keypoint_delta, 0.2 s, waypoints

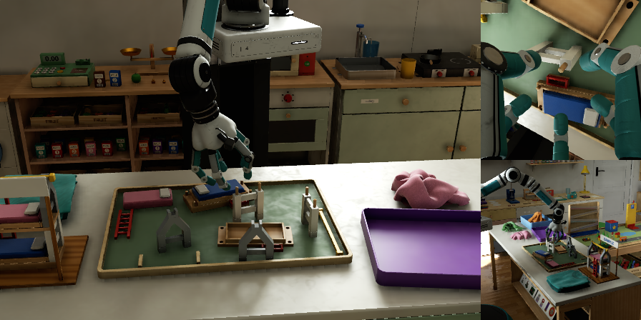R -23 570 1119, 32 94 8, -83 24 51, 71, tips 0 -45 146, 41 -13 146, 26 35 146, -25 34 146, -41 -13 146. Base. Camera 703, 0 43 90, 100 0 0

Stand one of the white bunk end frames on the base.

R491516487521486507523493523t500500501i501499500m500501500r498501500l499499500 B500500500
